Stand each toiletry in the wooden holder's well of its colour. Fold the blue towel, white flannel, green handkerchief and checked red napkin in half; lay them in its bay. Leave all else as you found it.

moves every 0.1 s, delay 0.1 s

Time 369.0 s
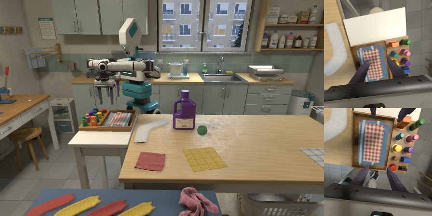C522 R403626626500600500400500504067e349572677 L401626583500600499400500505067e474563600

R503483502 L502483502
R503486502500501500517 L502486502500501500516
R503489501e502490502 L501489502
R502493501e503487502 L501493501
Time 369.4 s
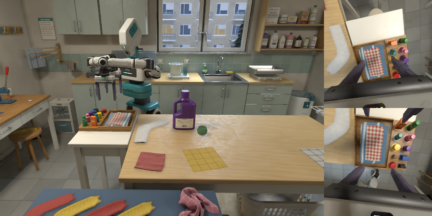C522 R404619627500600500400500506100e351568677 L402619583500600499400500507100e475560601

R501497500 L500497501
R500499500 L500499500
hold
hold
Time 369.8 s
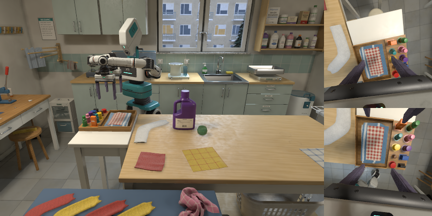C522 R404618627500600500400500506100e351565678 L402618584500600499400500507100e475560601

hold
hold
hold
hold
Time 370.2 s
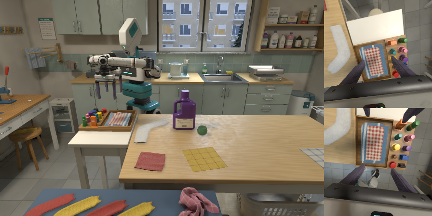C522 R404618627500600500400500506100e351565678 L402618584500600499400500507100e475559601

hold
hold
hold
hold
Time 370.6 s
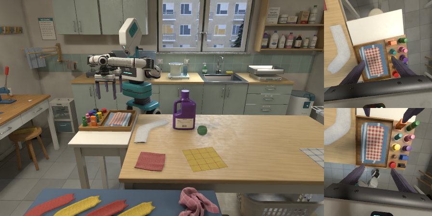C522 R404618627500600500400500506100e351565678 L402618584500600499400500507100e475559601

done
